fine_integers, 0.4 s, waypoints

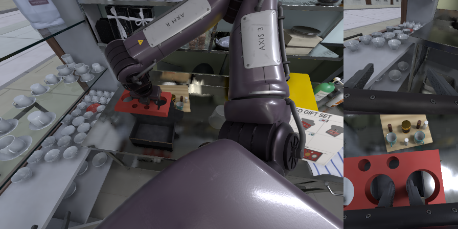R 459 -237 1187, 27 -33 -91, -77 -64 0, 25. L 406 374 909, 90 -33 -29, -35 -94 -4, 110. Base. Head -42 52. Camera 109 -48 1578, 46 -41 -79, -67 -74 0
45853,-23724,118730,26178,-12344,5810,2509,40639,37388,90913,23385,-4590,17519,11000,0,0,0,-7327,9079

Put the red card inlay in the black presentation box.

43226,-20547,110318,26307,-12229,5839,1592,40675,37340,90889,23391,-4611,17524,11000,10,-22,0,-7311,9081
